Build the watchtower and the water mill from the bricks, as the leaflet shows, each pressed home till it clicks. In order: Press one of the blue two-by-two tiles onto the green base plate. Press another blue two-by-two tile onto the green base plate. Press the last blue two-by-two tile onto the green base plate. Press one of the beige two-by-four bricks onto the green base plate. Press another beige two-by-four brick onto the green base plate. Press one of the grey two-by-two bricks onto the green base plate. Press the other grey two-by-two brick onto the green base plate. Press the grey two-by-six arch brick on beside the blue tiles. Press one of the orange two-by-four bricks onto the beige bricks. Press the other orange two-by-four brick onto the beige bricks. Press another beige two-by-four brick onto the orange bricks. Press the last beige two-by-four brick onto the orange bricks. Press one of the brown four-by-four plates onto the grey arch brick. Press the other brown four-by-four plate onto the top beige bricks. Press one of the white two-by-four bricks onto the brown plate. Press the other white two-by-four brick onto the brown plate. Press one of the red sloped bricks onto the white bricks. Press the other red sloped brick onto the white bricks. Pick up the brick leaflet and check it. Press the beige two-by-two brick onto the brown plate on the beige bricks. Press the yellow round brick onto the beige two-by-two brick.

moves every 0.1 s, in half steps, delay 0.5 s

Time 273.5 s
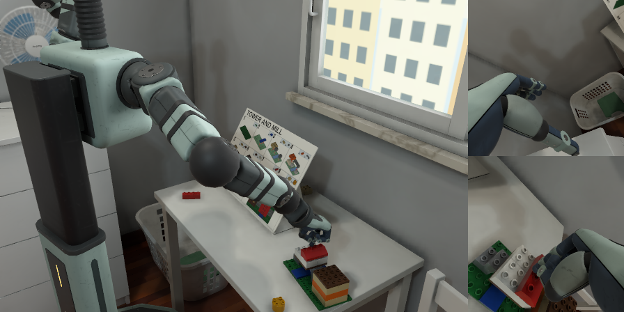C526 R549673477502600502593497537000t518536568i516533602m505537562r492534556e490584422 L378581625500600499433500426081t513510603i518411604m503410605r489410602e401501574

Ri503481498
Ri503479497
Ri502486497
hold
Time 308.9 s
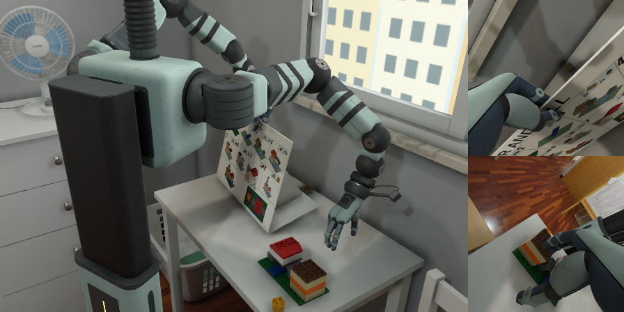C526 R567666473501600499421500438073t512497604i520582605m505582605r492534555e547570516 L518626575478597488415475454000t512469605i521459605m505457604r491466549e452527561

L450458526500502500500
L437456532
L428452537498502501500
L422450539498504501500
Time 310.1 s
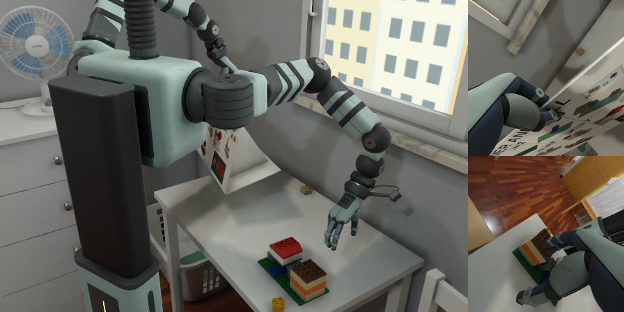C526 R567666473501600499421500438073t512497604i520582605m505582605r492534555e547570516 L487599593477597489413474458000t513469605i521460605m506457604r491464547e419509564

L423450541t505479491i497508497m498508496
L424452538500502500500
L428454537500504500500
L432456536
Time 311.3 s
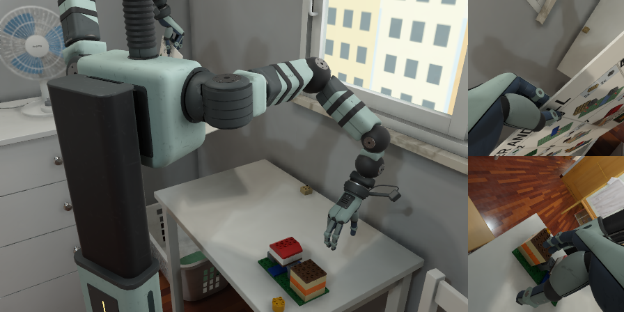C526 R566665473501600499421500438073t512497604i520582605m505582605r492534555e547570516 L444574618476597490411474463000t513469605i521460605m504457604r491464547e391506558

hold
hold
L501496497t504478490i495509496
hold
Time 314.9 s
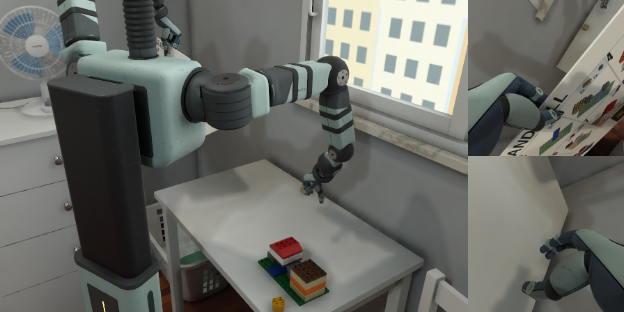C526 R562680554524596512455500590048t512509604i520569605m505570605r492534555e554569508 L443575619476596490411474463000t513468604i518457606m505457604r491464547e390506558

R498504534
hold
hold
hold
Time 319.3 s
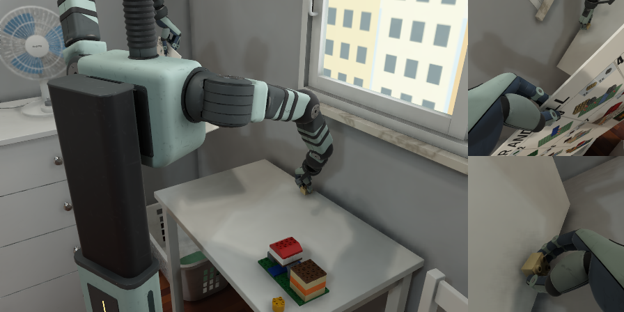C526 R560690579525596512456500590026t513519604i520558605m506558605r492534552e544586517 L443575619476596490411474463000t512468604i520458606m507457604r491464547e390506558

R485476392500498500500
R484476390500496500500r500501498
R484476390
R484476390
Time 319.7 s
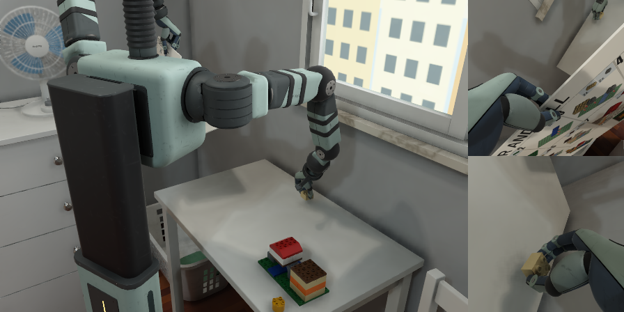C526 R557684557525596512456500590026t513519604i520558605m506558605r492534550e552572511 L443575619476596490411474463000t512468604i520458606m507457604r491464547e390506558

R485476392500498500500
R486474389500496500500r500501499 Lt503479491i497507497
R484476390
R484476390
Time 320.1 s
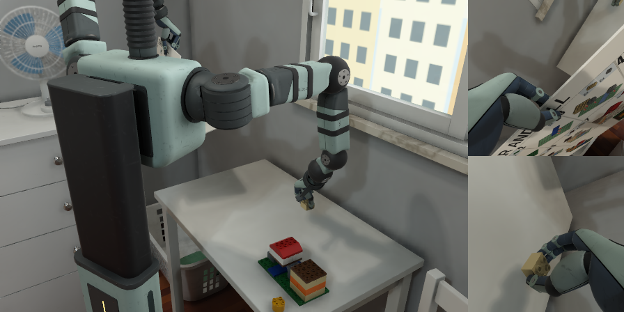C526 R554679533526596513454500589026t513519604i520558605m506558605r492535548e558565502 L443575619476596490411474463000t513468604i521458605m507457604r491464547e390506558

R485476392502498499500
R485476392502496499500
R485478392
R484476390500498500500e511494421
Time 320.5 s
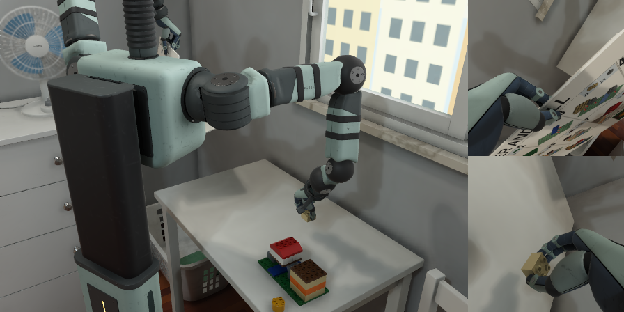C526 R550673510525596513452501588026t513519604i520558605m506558605r492536547e564564489 L443575619476596490411474463000t513468604i521458606m507457604r491464547e390506558

R485482392e506496410
R486492393500498500500e500498406
R488510416e495508416
R491530450e492520435
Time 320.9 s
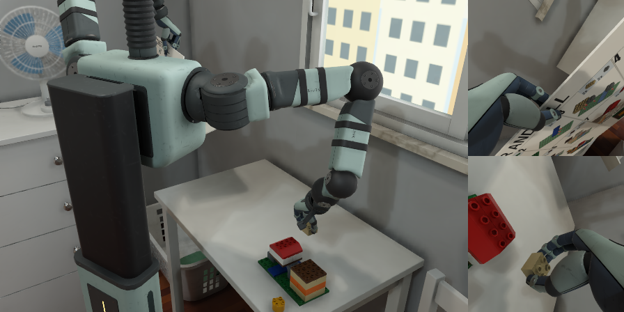C526 R547668486525596514451500587026t513519604i520558605m506558605r492536546e568564474 L443575619476596490411474463000t514468604i521458606m507457604r491464547e390506558

R495532478
R498516494
hold
Lt503480491m497510494
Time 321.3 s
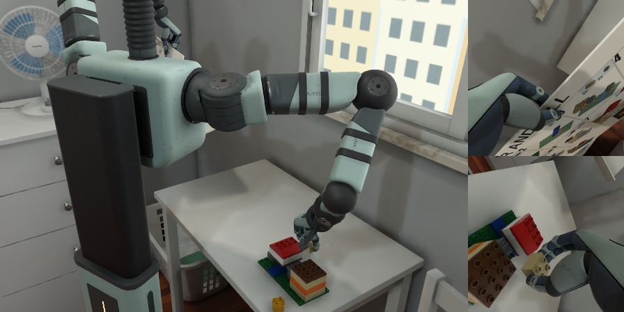C526 R544667465525596515450500587026t513519604i520558605m506558605r492536546e568564454 L443575619476597490411474463000t514468604i521458606m507457604r491464547e390506558

hold
R499500498
hold
R498506494
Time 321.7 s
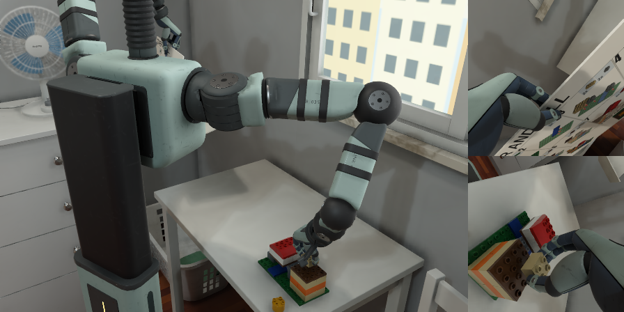C526 R544671462525596514450500586026t513519604i520558605m506558605r492536546e567567449 L443575619476596490411474463000t514468604i521458606m507457604r491464547e391506558

R495510491499498498500
R495512489497498499500
R496514487
R498512492
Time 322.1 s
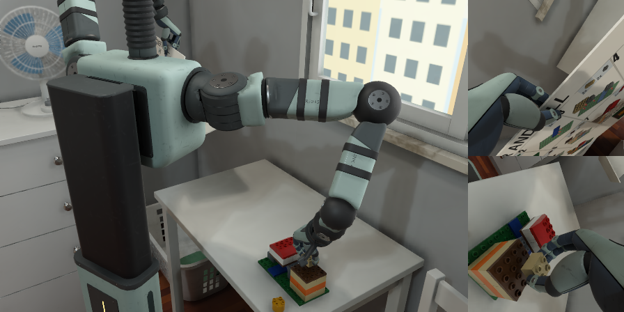C526 R544671462525596514450500586026t513519604i520558605m506558605r492536546e567567449 L443575619476596490411474463000t514468604i521457606m506457604r491464547e391506558

R497508497
hold
hold
hold
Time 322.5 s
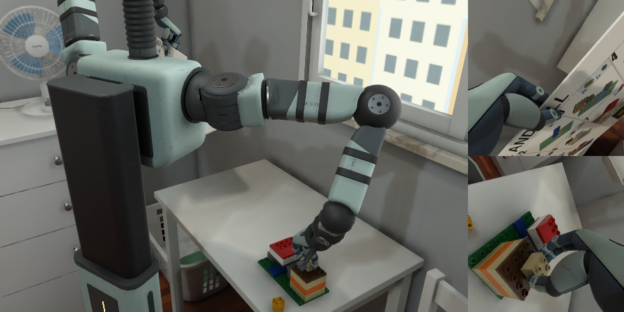C526 R543674460525596513449501586026t513519604i520558605m506558605r492536546e566569446 L443575619476596490411474463000t514468604i521457606m506457604r491464547e391506558

R496500499t504521494i499491498m499490497
hold
Lm498509495
hold
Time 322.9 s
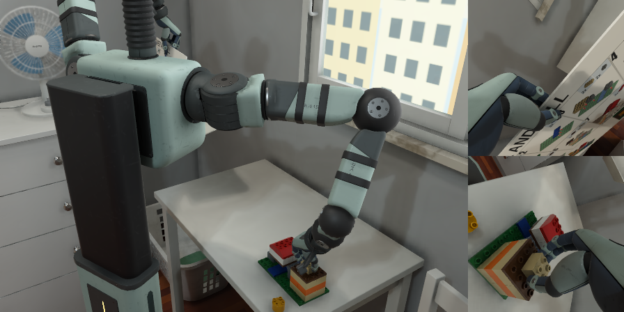C526 R543675460525596513449501586026t512518604i520557605m506557605r492536546e566569445 L443575619476596490411474463000t514468604i521457606m506457604r491464547e391506558

hold
R498508501t504531489i498485496m499485494r500500501 Lm501508496
R500518500t505539482i497480493m499481491
R500522500t506540481
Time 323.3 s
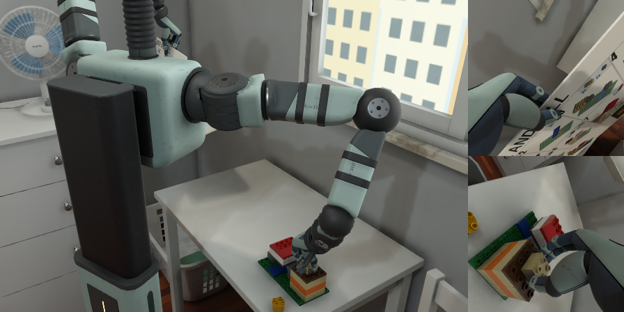C526 R543675460525596513449501586026t513519604i520558605m505557605r492536546e566569445 L443575619476596490411474463000t514468604i521457606m505457604r491464547e391506558

R502524499t505540481
R504524499498500501500
Rt506540483i498485495m499485493
Rt506538484i498486496m499486494
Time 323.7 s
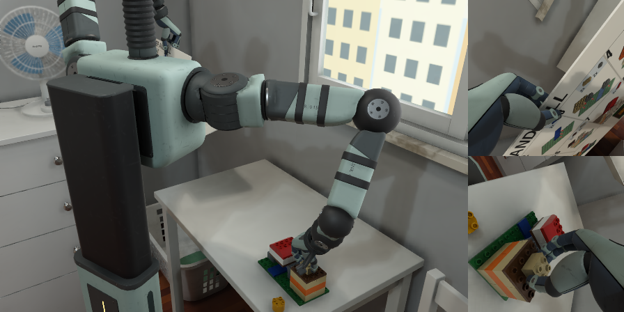C526 R542676460525596514449501586025t512518604i520556605m505556605r492536547e566570444 L443575619476597490411474463000t514467604i521457606m504458604r491464547e391506558

Rt505537486i499488497m500487495
Rt504528492i499491498m501490497 Lt501480491i497510496
R508508498t502510499i500497500m500497499
R507496496t501500500i500501500m499500500
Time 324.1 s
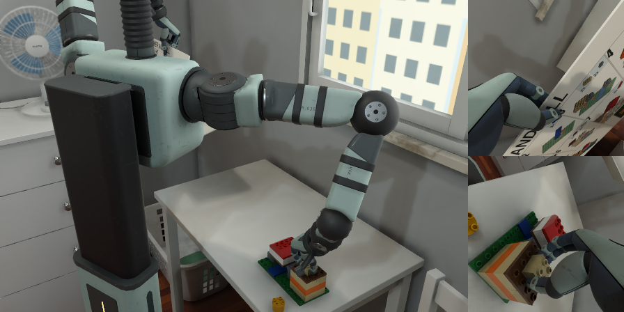C526 R542676460525596514450501586025t511516604i519553603m505554603r492536547e566570444 L442575619476597490411474464000t515467604i521457606m505458604r491464547e391506559

R506494498t500499500m499500500
Rm500500499
R497494497t500500499i500501500m500501499
R495492497t500498499i500503500m500503499
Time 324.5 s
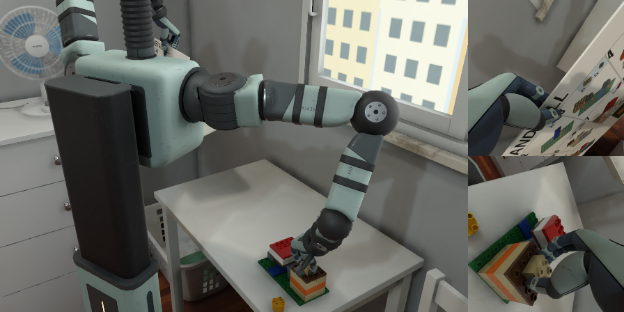C526 R542676460524596513449501586026t511516604i519554604m505555604r492536547e566570444 L442575619476597490411474463000t515467604i522457606m505458604r491464547e391506559

R497488499t500495499i500509501m500508500r500499502
R497482499t501493500i501513501m501511501r500499504
R492474494t501495500i501512501m501510501r500499504
R483474486499504504500t501499501i501507501m501507501r500499505
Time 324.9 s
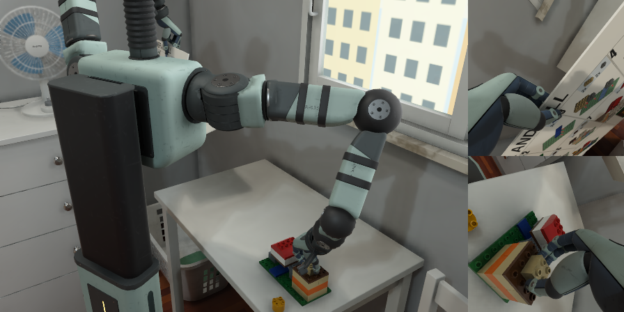C526 R543676460525596513449501586030t511513604i519555604m504556604r492536547e566569445 L443575619475596490411474463000t514467604i522457606m505457604r491464547e391506558

R458496465496512514500i500502501r500499504
R433526447493518523500r500499504
R427548441490524528500t501501500 Lt500480491i495510496m500508495
R435558445488524529500
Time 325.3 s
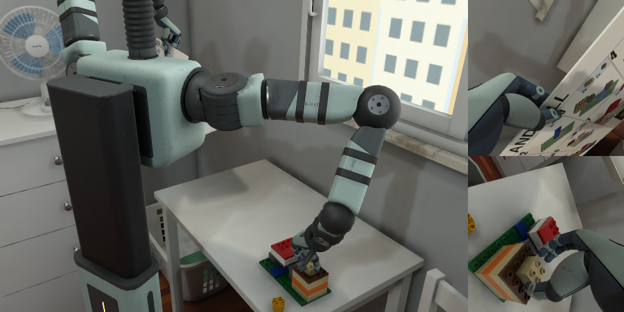C526 R542672460525596513449501586047t511507604i520567605m505566604r492535551e567568448 L443575619476596490411474463000t514467604i522457606m505457604r491464547e391506558

R458554465490518522500
R478544484493512513500
R492522496
R498506501499500503500
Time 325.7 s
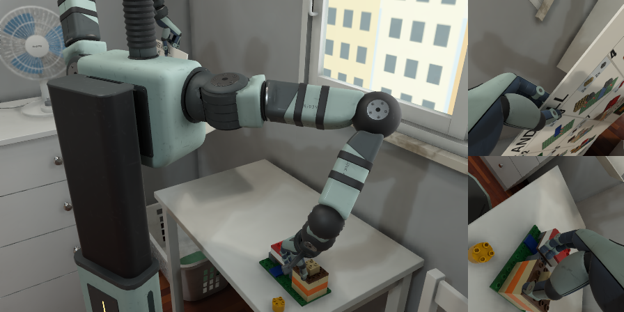C526 R530676450511599506461499592048t512508605i520569606m505569605r492534555e564572437 L443575619476596490411474463000t514467604i522457606m505457604r491464547e390506558

R500500500
R500500500500500500500
R497502499t500502500i500499500m500499500
R496512501t500505500i500496500m500495500
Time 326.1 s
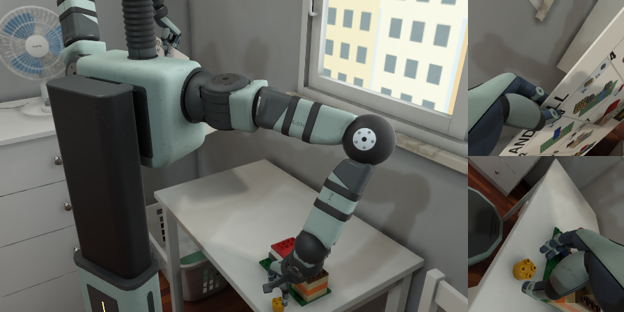C526 R524685445501600500470500595048t513509604i520569606m505569605r492534556e557575424 L443575619476596490411474463000t514467604i521457606m507457604r491464547e391506558

R494524502i500495500
R496530501t500505500i500495500m500495500
R497528499t500504500i500495500m500496500
R497518499t500504500i500494500m500496500
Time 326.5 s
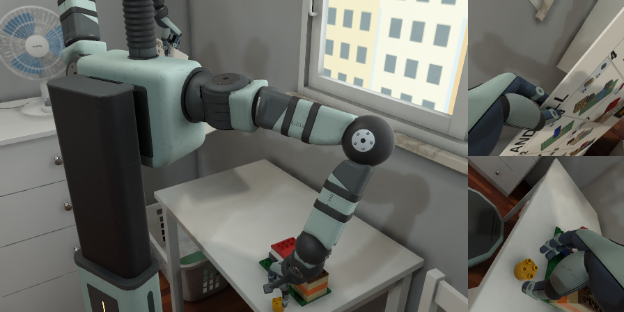C526 R524685445500600500470500595048t513509604i520569606m505569605r492534556e557575424 L443575619476596490411474463000t514467604i521457606m507457604r491464547e391506558

R498508501t500504500i500494500m500496500
Rt500504500i500494500m500496500
R499502498t500504500i500494500m500496501
Rt500501500i500494499m500496500
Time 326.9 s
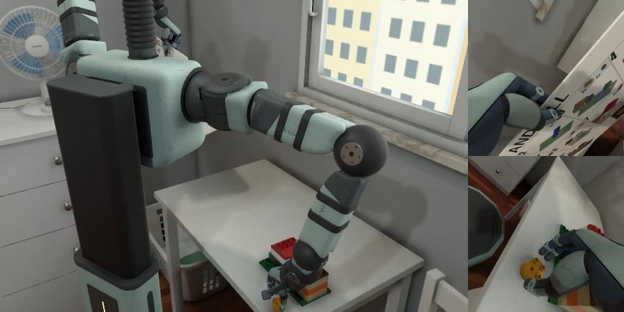C526 R523691446500600500470500595037t513514604i520563606m505564605r492534556e550578416 L443575619476596490411474463000t514467604i521457606m507457604r491464547e391506558

Ri500498499m501500500
Rt500509498i499495498m500497498r500500499
Rt501517496i499493498m500495498r500500497
Rt502522494i499490497m499492497
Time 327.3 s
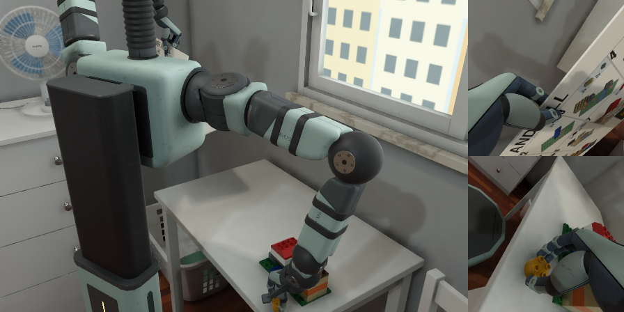C526 R523693446500600500470500595028t513518605i520557606m505559605r492534556e549579415 L443575619476596490411474463000t514467604i521457606m507457604r491464547e391506558

hold
R498500501i499489497m500491497r500500498
Ri498489497r500500498
R498500501r500500498
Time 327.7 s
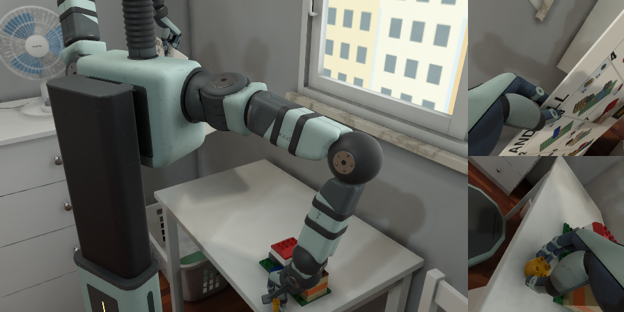C526 R523693445500600500470500595026t512518604i520556605m505558605r492534555e549579415 L443575619476596490411474463000t514467604i521457606m507457604r491464547e391506558

hold
Rr500500498
hold
R500488500
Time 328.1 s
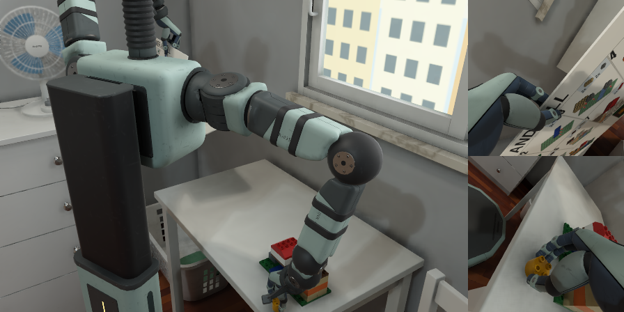C526 R523693446500600500470500595024t512520604i521555605m505558605r492534552e549579415 L443575619476596490411474463000t514467604i521457606m507457604r491464547e391506558

R499470498t503520494r500501498
R497444499500496500500
R496414499500490500500e575474621
R509402510500486500500e569468640 Li497509496
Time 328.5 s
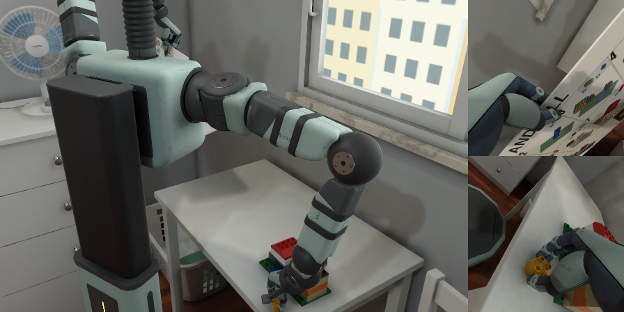C526 R523693446500600500470500595024t512519604i520555605m506558605r492534550e549579415 L443575619476596490411474463000t514467604i521457606m507457604r491464547e391506558

R535404525499482498500m499491497r500501499e549452638
R559426540501482497500e530446623
R575460552501484497500e513448596
R571492547501488497500
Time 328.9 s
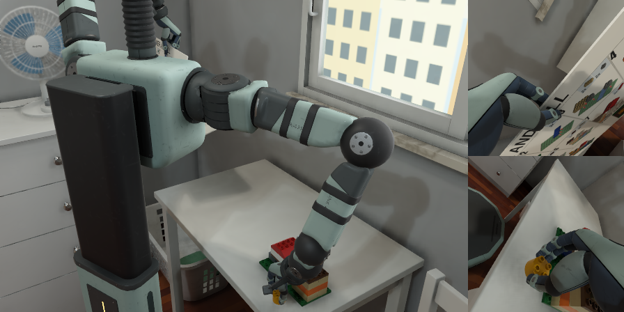C526 R523681446500600500466500594024t513520604i520556605m506558605r492535548e561574431 L443575619476596490411474463000t514467604i521457606m507457604r491464547e391506559

R553506536500492500500
R529510520
R511506507
hold
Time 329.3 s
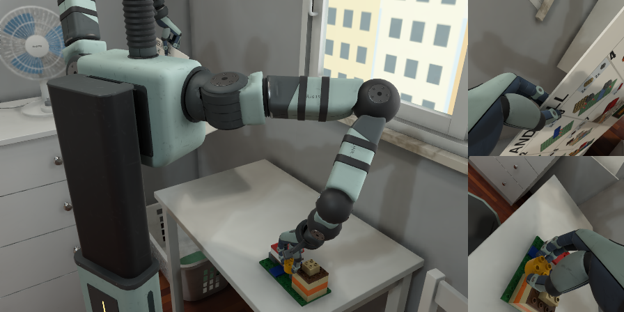C526 R534666454501600500455500589024t513520604i520556605m505558605r492535547e568564456 L443575619476596490411474464000t514467604i521457606m507457604r491464547e391506558

hold
hold
R499498498
hold
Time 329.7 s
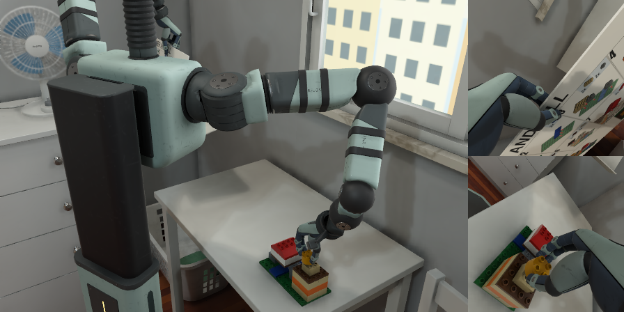C526 R543668460501600500452500588024t513520604i520556605m505558605r492535547e568562461 L443575619476596490411474463000t514467604i521457606m507457604r491464547e390506558

R502500499500496500500
R504504499500494500500
R506504498498494501500
R506504498498496501500
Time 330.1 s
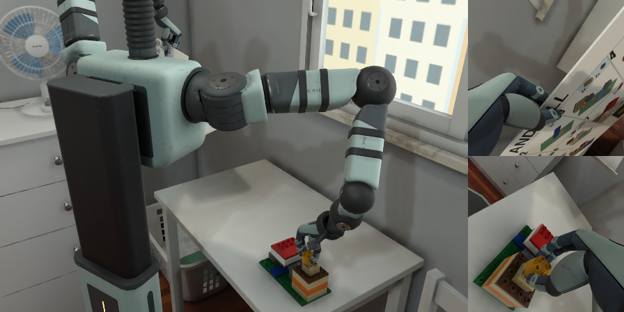C526 R543668460501600500452500588024t513520604i520556605m505558605r492535547e568562461 L443575619476596490411474463000t514467604i521457606m507457604r491464547e391506558

R504506499498496501500 Li498508497m497509495
R499506498
R497504499500500500500
Lm501507496
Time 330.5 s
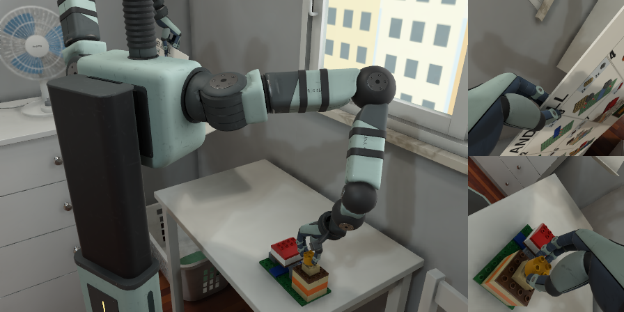C526 R544668459500600499449501586024t513520604i520556605m505558605r492535547e568562462 L443575619476596490411474463000t514467604i521457606m507457604r491464547e391506558

hold
hold
R499508498t503529489i498484495m500486495
R499518498t504538482i497479492m500482492
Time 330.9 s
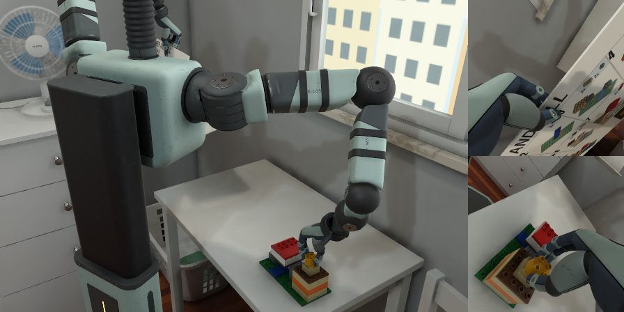C526 R544670460500600499448501585024t513520604i520556605m505558605r492535547e568563462 L443575619476596490411474463000t513467604i522457606m502457604r491464547e391506558

R499522498m500482492r499501500
R499524498t505539481i497478491m499481491
Rm499482493 Li496509496m500509495
R501518497t504538483i497481493m499483494
